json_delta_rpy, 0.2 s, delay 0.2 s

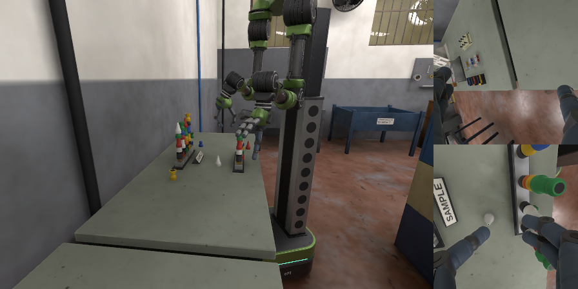R 359 49 219, -11 6 -99, -93 34 12, 39, tips 0 -29 145, 12 28 147, -12 28 147. L 405 523 242, 52 49 -70, -52 -47 -72, 126, tips 0 75 145, 12 -74 147, -12 -74 147. Base. Camera 661 1187 462, -20 -93 -29, -98 21 0

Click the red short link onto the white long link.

{"right": {"position": {"x": 20.1, "y": -48.3, "z": -6.4}, "rotation": {"roll": 0.3, "pitch": 0.3, "yaw": -0.4}}}
